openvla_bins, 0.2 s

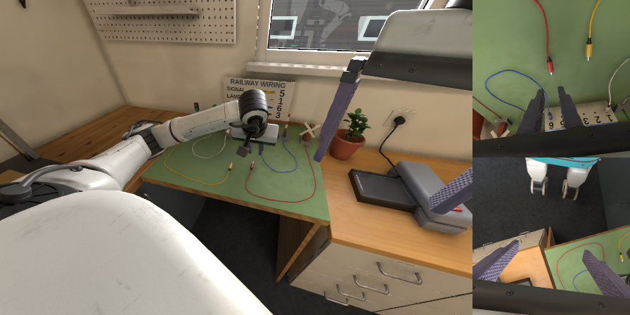R 189 21 219, 0 75 66, -76 -43 49, 128. L 73 -27 593, 13 32 94, -97 -17 20, 27. Camera 439, 0 -75 -66

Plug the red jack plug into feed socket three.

128 128 128 128 128 128 255 121 147 123 128 128 128 54
